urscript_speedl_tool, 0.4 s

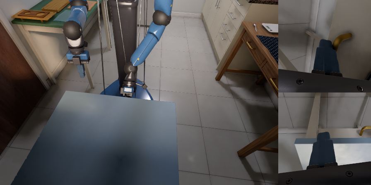R -282 544 580, -1 98 -21, 100 2 6, 0. L -48 708 484, -7 71 -70, -8 -70 -71, 0. Base. Camera 727, 2 76 65, 100 -3 0

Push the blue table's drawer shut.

speedl(in_tool([0.005, -0.002, -0.001, 0.00, 0.00, 0.00]), a=5) # right
rq_move(246) # right
speedl(in_tool([-0.001, -0.005, -0.011, -0.01, -0.01, -0.01]), a=5) # left
rq_move(245) # left
set_base([0.000, 0.000, 0.000])
